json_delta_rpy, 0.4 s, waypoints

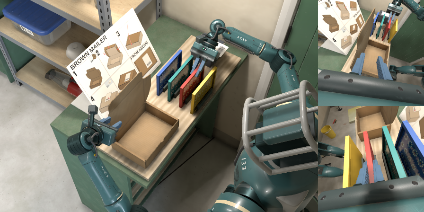R 502 -288 141, -1 75 -66, 100 0 -1, 13. L 566 160 266, 11 -82 -57, -99 -14 1, 32. Base. Camera 4 696 1393, 34 -49 -81, -82 -57 0

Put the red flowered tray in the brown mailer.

{"right": {"position": {"x": -0.3, "y": 0.9, "z": 9.2}, "grip": 0.00}, "left": {"position": {"x": 0.0, "y": -0.1, "z": 0.1}}, "base": {"forward": 0.0, "left": -0.2, "turn_left": 0.0}}
